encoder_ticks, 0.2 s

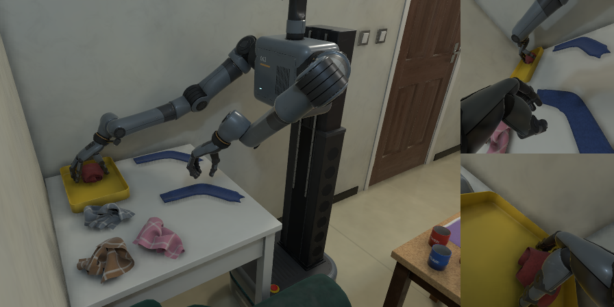R joints 43 21 -13 43 25 -45 6, 754 -320 804, 3 0 -100, 100 0 3, 96, tips 17 -11 122, 29 102 125, 6 105 125, -18 104 121. L joints 89 62 -122 133 12 -37 90, 428 31 898, 2 0 -100, -73 69 -1, 28, tips 17 -24 123, 26 -69 125, 6 -69 125, -15 -70 121. Torso joints 685. Base. Camera 859 927 1477, -45 -77 -46, -86 51 0
2539,2282,1905,2539,2327,1534,2115,96,17,-11,122,29,102,125,6,105,125,-18,104,121,3057,2756,662,3557,2183,1629,3069,28,17,-24,123,26,-69,125,6,-69,125,-15,-70,121,685,0,0,2048

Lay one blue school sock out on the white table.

2534,2286,1908,2558,2326,1521,2117,96,17,-11,123,29,103,124,6,105,124,-18,104,121,3057,2756,662,3557,2183,1629,3069,29,17,-24,123,25,-69,125,6,-69,124,-15,-70,121,685,0,0,2048
